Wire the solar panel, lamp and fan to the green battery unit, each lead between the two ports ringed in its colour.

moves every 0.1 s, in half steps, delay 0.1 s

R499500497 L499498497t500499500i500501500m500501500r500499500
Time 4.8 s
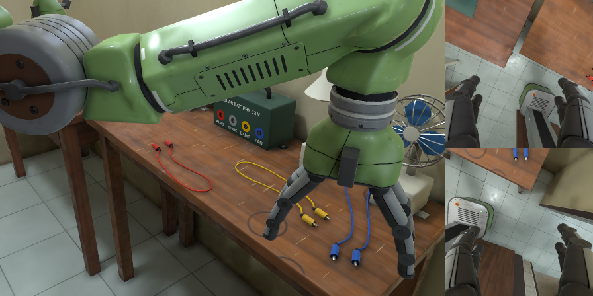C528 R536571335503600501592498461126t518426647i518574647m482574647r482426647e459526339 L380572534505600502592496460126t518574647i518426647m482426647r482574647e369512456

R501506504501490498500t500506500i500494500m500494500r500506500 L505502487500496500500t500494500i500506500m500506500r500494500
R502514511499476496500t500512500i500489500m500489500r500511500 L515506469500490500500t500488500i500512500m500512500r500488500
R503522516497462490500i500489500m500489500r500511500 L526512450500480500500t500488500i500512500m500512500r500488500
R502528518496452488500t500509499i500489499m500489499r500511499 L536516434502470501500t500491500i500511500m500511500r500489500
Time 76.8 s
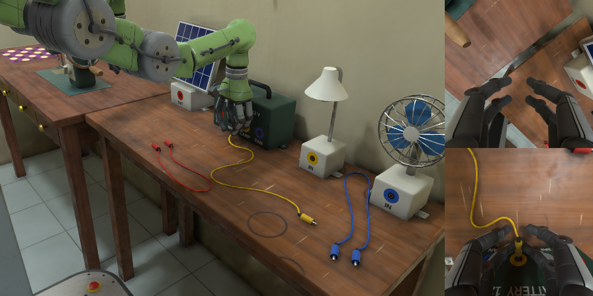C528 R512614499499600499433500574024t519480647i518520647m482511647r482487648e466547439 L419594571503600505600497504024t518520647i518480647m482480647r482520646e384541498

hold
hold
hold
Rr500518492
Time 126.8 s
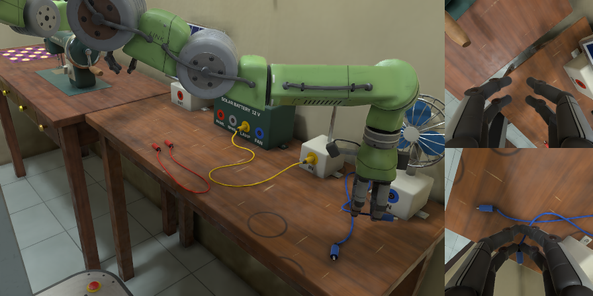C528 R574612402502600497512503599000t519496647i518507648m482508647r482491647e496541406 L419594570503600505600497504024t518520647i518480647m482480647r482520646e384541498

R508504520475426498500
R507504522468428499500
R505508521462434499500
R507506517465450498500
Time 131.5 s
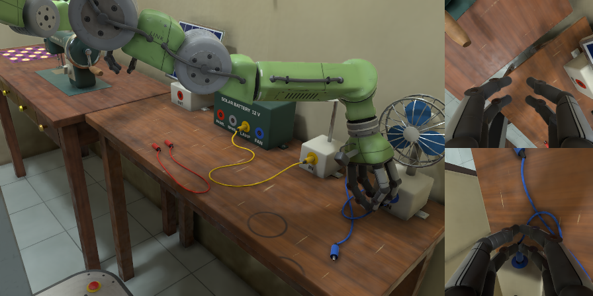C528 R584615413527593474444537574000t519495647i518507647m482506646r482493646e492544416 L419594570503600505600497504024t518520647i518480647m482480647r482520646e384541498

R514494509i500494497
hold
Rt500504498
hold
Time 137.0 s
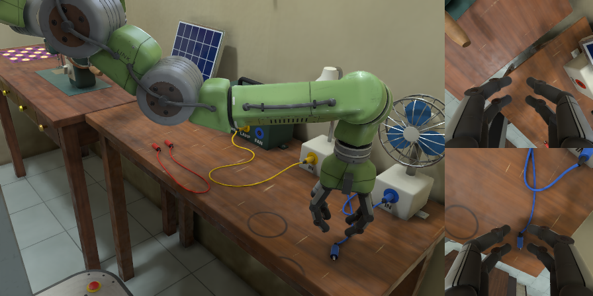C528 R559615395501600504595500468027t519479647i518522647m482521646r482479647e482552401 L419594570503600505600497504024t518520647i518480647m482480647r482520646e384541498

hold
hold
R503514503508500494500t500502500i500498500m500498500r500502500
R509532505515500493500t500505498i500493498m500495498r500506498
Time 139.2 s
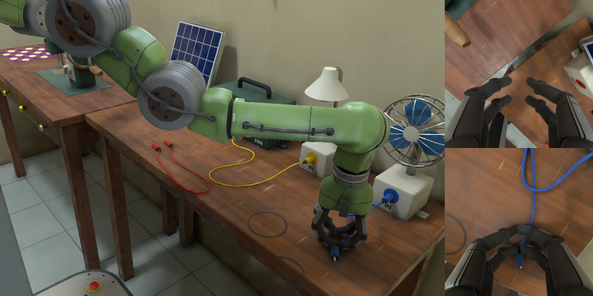C528 R560624396504599511595499468000t519492644i518504643m482509645r482491645e482554400 L419594570503600505600497504024t518520647i518480647m482480647r482520646e384541498

Rt500504498
Rt500505498
Rr500509496
Rm500491496
Ri500493497r500510496
hold
Rm500490496
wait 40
R498494499
R498488499
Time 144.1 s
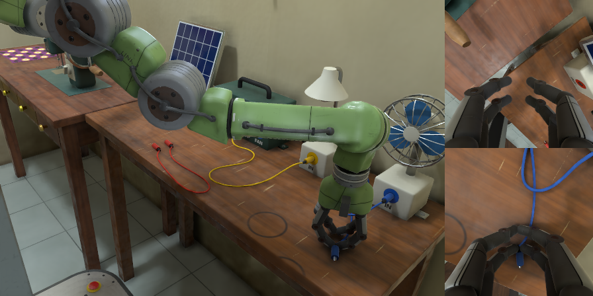C528 R560624396504599511595499468000t519493645i518504643m482509645r482491645e481553400 L419594570503600505600497504024t518520647i518480647m482480647r482520646e384541498

R498482499
R496476501
R491466507496490492500
R483458519493478485500
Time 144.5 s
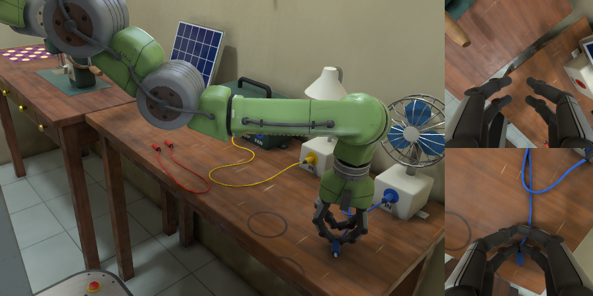C528 R560620396505599511595498469000t519493645i518504643m482509645r482491645e481553400 L419594570503600505600497504024t518520647i518480647m482480647r482520646e384541498

R467456539486460478500
R454460554481446474500
R449468560483442475500
R450478559486446480500
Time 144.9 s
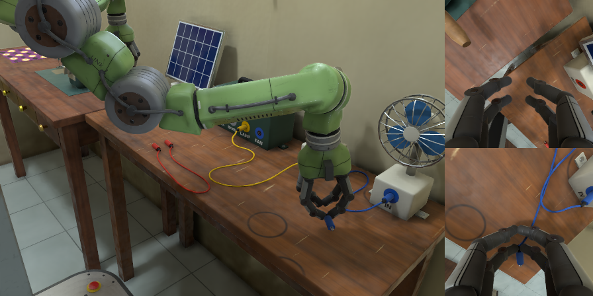C528 R552610407522597504597478508000t519493645i518504643m482509645r482491645e461559406 L419594570503600505600497504024t518520647i518480647m482480647r482520646e384541498

R459486551488454485500
R466490541491462490500
R470492538494466494500
R469494540494466494500
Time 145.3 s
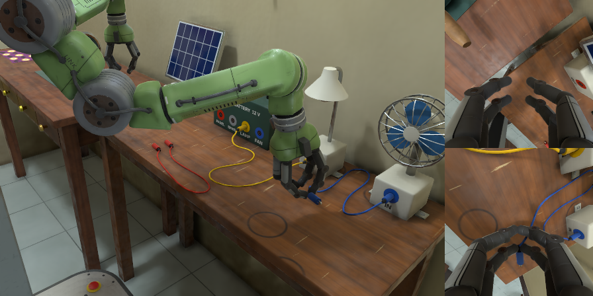C528 R545608416529596504589472536000t519493645i518504643m482509645r482491645e452560407 L419594570503600505600497504024t518520647i518480647m482480647r482520646e384541498

R466494543494466494500
R462494546494462494500
R460494554492456493500
R455496561491450495500
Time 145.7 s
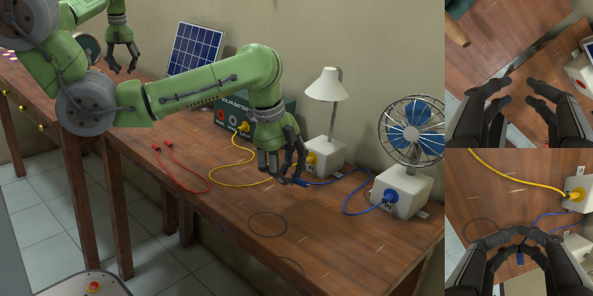C528 R536606428533594507570470565000t519493645i518504643m482509645r482491645e441561406 L419594570503600505600497504024t518520647i518480647m482480647r482520646e384541498

R449498571491442495500
R445498578489436496500
R444500582487434500500
R447502583486432504500
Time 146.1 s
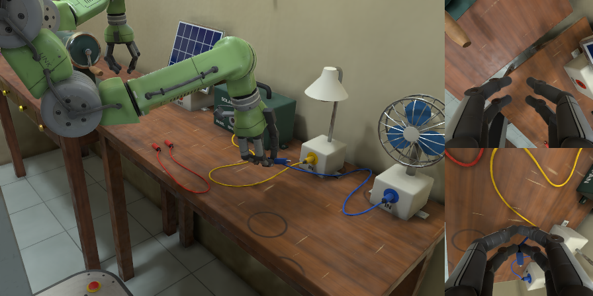C528 R524606445530594514531477592000t519493645i518504643m482509645r482491645e437560405 L419594570503600505600497504024t518520647i518480647m482480647r482520646e384541498

R450506586485432505500
R454510588485430507500
R462512584483430513500
R471514583479432518500
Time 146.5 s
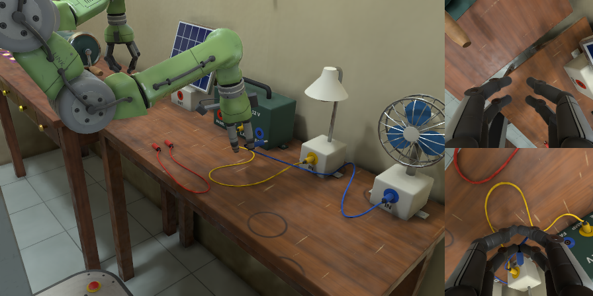C528 R515608462519597514487488598000t519493645i518504643m482509645r482491645e441560407 L419594570503600505600497504024t518520647i518480647m482480647r482520646e384541498

R481518578477436524500
R492520571475440527500
R505520553478454526500
R512516532482468521500
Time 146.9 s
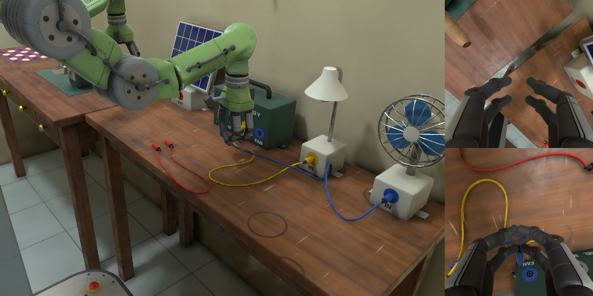C528 R511613479497600499444499583000t519493645i518504643m482509645r482491645e457555422 L419594571503600505600497504024t518520647i518480647m482480647r482520646e384541498

R508508513490484511500
hold
hold
hold
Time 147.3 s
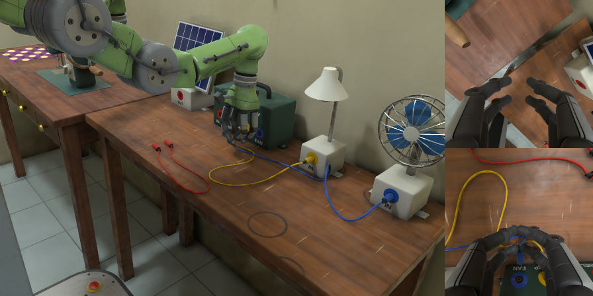C528 R513615481490599492436500577000t519493645i518504643m482509645r482491645e465551431 L419594570503600505600497504024t518520647i518480647m482480647r482520646e384541498

hold
R503500499
hold
hold
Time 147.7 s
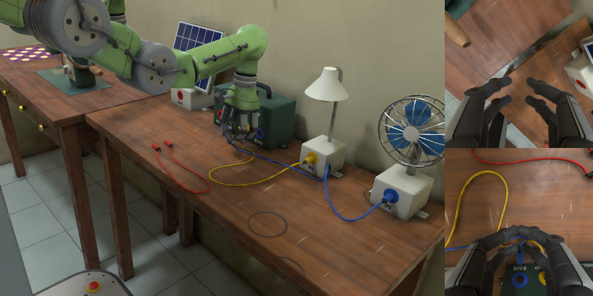C528 R513615481490599492436500577000t519493645i518504643m482509645r482491645e465551431 L419594571503600505600497504024t518520647i518480647m482480647r482520646e384541498

hold
hold
hold
R504500501504502495500
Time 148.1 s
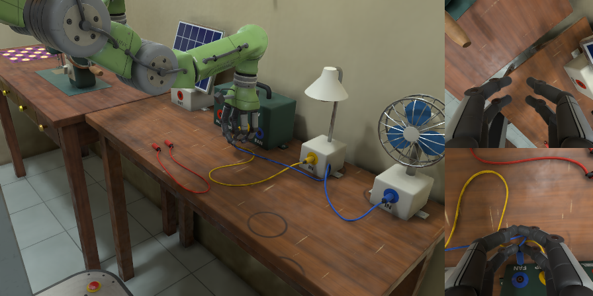C528 R513615481490599492436500577000t519493645i518504643m482509645r482491645e465551431 L419594570503600505600497504024t518520647i518480647m482480647r482520646e384541498

R509500505508506488500
R508500507511508487500
R508500507510508489500
R510500508506506494500
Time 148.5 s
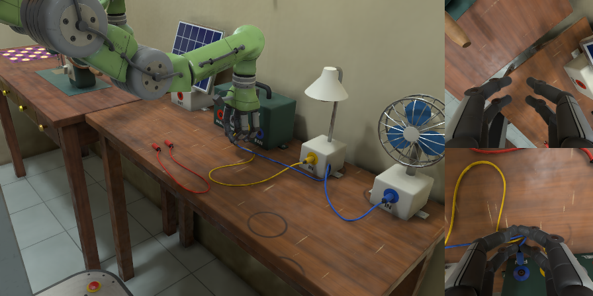C528 R515615483498600499440500580000t519493645i518504643m482509645r482491645e462554428 L419594570503600505600497504024t518520647i518480647m482480647r482520646e384541498

R511498510503502497500
R511498510
R508500507
R507498505
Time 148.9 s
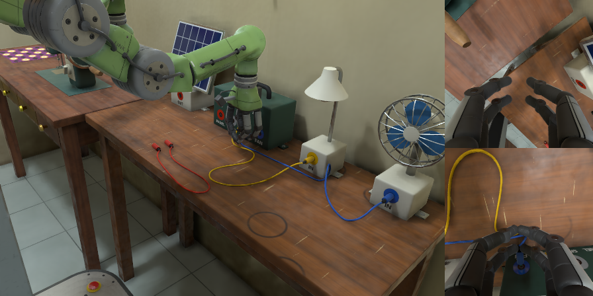C528 R518615486500600500441499581000t519493645i518504643m482509645r482491645e464553430 L419594571503600505600497504024t518520647i518480647m482480647r482520646e384541498

R504498501
R504498501
R502498501
hold
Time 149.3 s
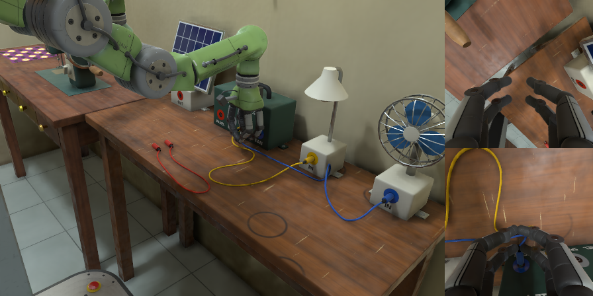C528 R518615486499600500441499581000t519493645i518504643m482509645r482491645e464553431 L419594570503600505600497504024t518520647i518480647m482480647r482520646e384541498

hold
R504496501
R505496504
R509494505
R512494508
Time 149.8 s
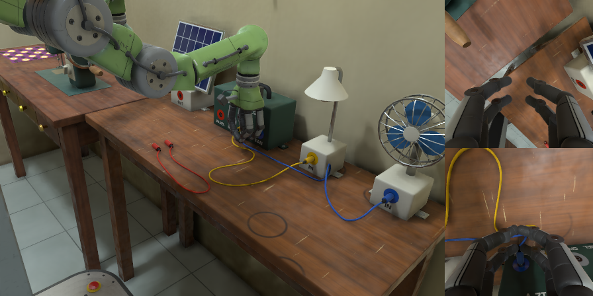C528 R519615486499600500441499581000t519493645i518504643m482509645r482491645e465552431 L419594570503600505600497504024t518520647i518480647m482480647r482520646e384541498

hold
hold
hold
hold
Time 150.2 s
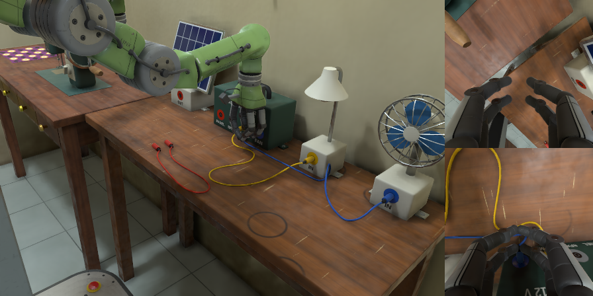C528 R520615487499600500441499581000t519493645i518504643m482509645r482491645e466552432 L419594570503600505600497504024t518520647i518480647m482480647r482520646e384541498

R499498497
R494498494
R494498494t500504498i500495498m500493497r500507497
Rt500502500i500498500m500498500r500502500
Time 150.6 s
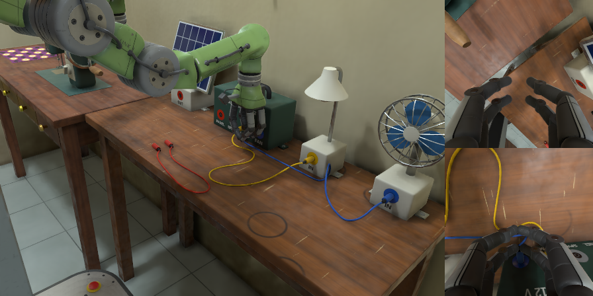C528 R520614487500600501441499581000t519493645i518504643m482507644r482494644e465552432 L419594571503600505600497504024t518520647i518480647m482480647r482520646e384541498

Rt500503499i500496499m500497499r500503499
Rt500504498i500495498m500495498r500505498
Rt500506498i500492497m500493497r500507497
Ri500493497r500506497
R501500498t500500499i500500499m500500499r500500499
R502500501t500491501i500510502m500509502r500490502
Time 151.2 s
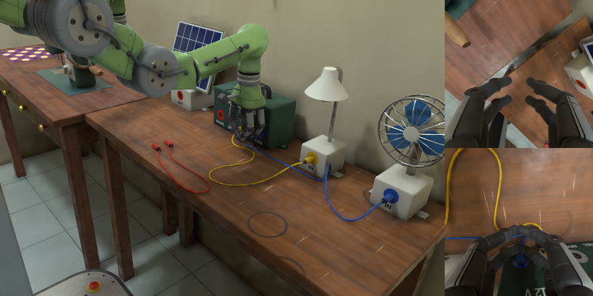C528 R519614487500600501441499581000t519493645i518505644m482506644r482494644e465552431 L419594571503600505600497504024t518520647i518480647m482480647r482520646e384541498

Rt500487501i500516502m500514502r500485502
R497494497501498498500t500488502m500515503r500486503
R486478493504496495500m500509501
R474464489510490491500
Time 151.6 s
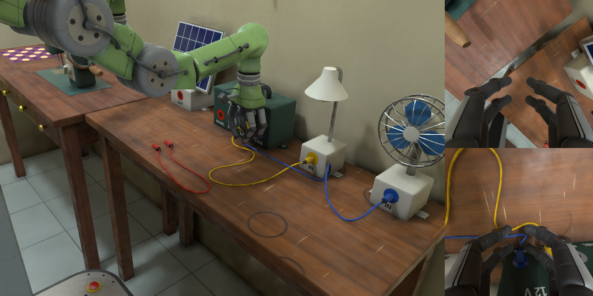C528 R518612486501600502440499580024t519480647i518519646m482520647r482481646e463553430 L419594571503600505600497504024t518520647i518480647m482480647r482520646e384541498

R462464489514478484500
R455468490517470481500
R458476494515470482500
R463484496512472485500
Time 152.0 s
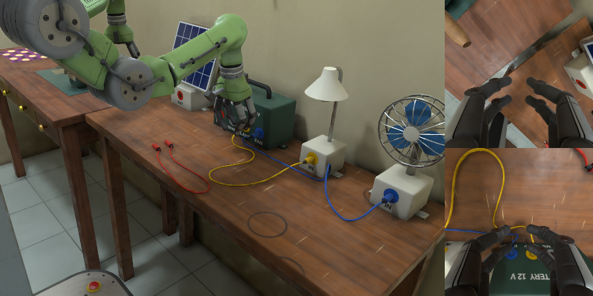C528 R510605485513598514425500567026t519479647i518521646m482521646r482480647e452556419 L419594570503600505600497504024t518520647i518480647m482480647r482520646e384541498

R469490498508476490500
R471494498505478491500
R471496498505478491500
R465496496503476492500
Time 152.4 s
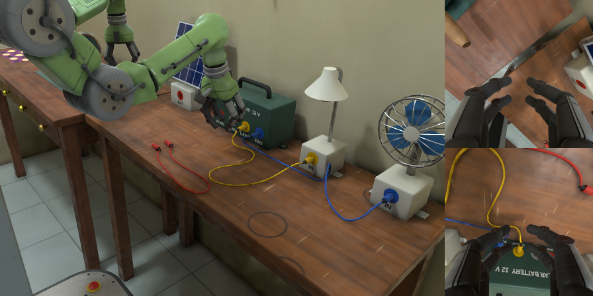C528 R504604485518596522415504552026t519479647i518521646m482521646r482480647e445558412 L419594571503600505600497504024t518520647i518480647m482480647r482520646e384541498

R454496499501468492500
R442496501496458492500
R429500503489444496500
R420506506481434500500
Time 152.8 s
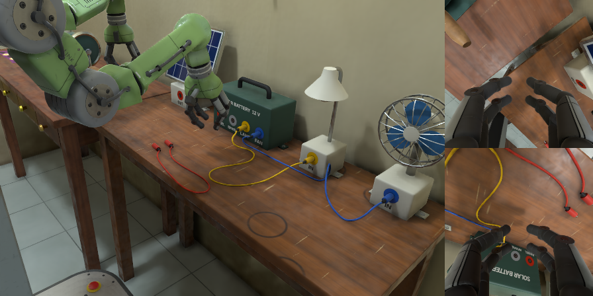C528 R491603486515596524403510522026t519479647i518521646m482521646r482480647e441557407 L419594570503600505600497504024t518520647i518480647m482480647r482520646e384541498

R419514507477432500500
R425520509474432501500
R429530509473432503500
R440536507473438505500
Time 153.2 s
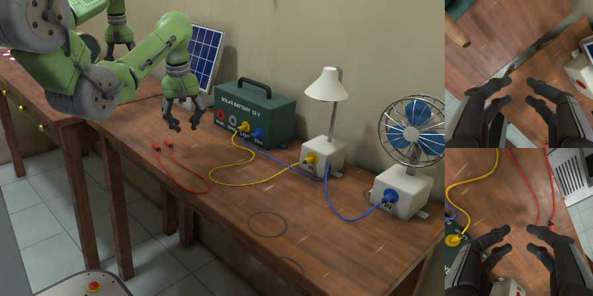C528 R476607487506599512404509475026t519479647i518521646m482521646r482480647e442556409 L419594571503600505600497504024t518520647i518480647m482480647r482520646e384541498

R463536504475450504500
R482528502482466504500
R492516499
hold
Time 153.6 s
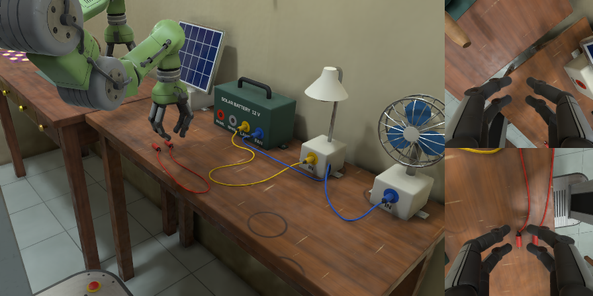C528 R469614488502600497417500445026t519479647i518521646m482521646r482480647e444555416 L419594571503600505600497504024t518520647i518480647m482480647r482520646e384541498

R501498498
hold
hold
R506518494500496500500t500502500m500499500r500501500
